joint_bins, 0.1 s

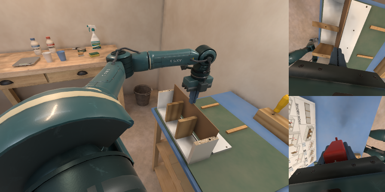R joints 81 58 -72 101 -93 101 -48, 463 -299 1014, 0 1 -100, -100 0 0, 42. L joints 87 57 -84 86 -93 93 103, 513 354 993, 2 1 -100, 96 -27 2, 2. Torso joints 412. Base. Head 58 36. Camera 77 74 1356, 43 69 -58, 84 -54 0

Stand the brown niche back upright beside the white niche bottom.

128 128 128 128 128 128 128 74 126 128 127 128 127 125 128 1 128 128 128 128 128 128
